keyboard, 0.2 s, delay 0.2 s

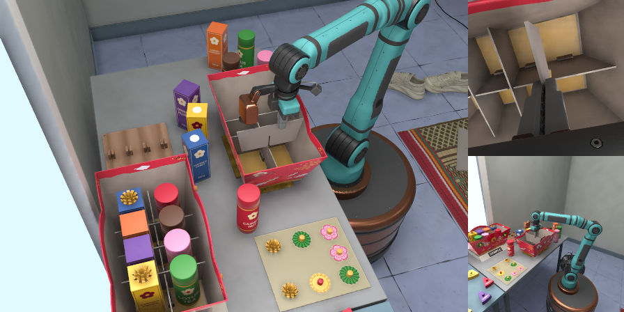R 145 1005 956, -1 100 0, 28 0 -96, 2. Base. Camera 1188, 0 77 64, 100 -1 0

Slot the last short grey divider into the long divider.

> f22 x2
